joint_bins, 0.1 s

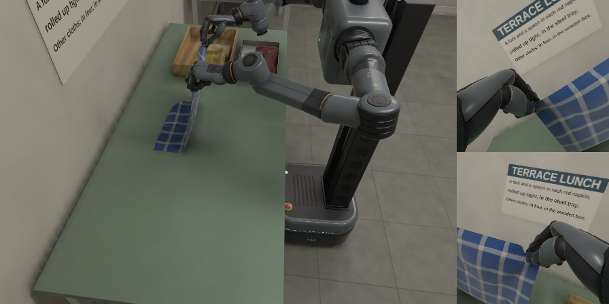R joints 48 58 -58 132 5 -59 100, 562 -3 312, 45 47 -76, 87 -1 50, 0, tips 17 40 125, 24 53 125, 6 48 125, -14 43 56. L joints -11 95 2 134 22 -33 84, 565 275 317, 50 -18 -85, -86 1 -51, 0, tips 15 -37 124, 24 -50 125, 6 -47 124, -14 -42 57. Torso joints 668. Base. Camera 391 1151 963, 5 -68 -73, -100 -8 1

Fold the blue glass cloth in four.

124 129 122 130 120 128 133 0 128 128 128 128 128 128 128 128 128 128 128 128 122 119 126 131 117 127 127 0 128 128 128 128 128 128 128 128 128 128 128 128 130 128 128 128
